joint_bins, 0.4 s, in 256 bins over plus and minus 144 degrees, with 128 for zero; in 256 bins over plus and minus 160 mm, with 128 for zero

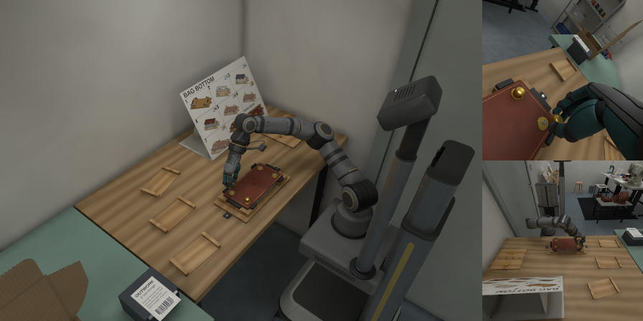R joints 26 65 106 80 -46 78 -33, 428 269 85, 0 0 -100, -10 100 0, 10, tips 13 27 104, 21 50 105, 5 49 105. Torso joints 343. Base. Camera -179 1008 1006, 46 -60 -65, -79 -62 1

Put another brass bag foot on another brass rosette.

128 128 128 128 128 128 128 0 128 128 128 128 128 128 128 128 128 128 128 128 128
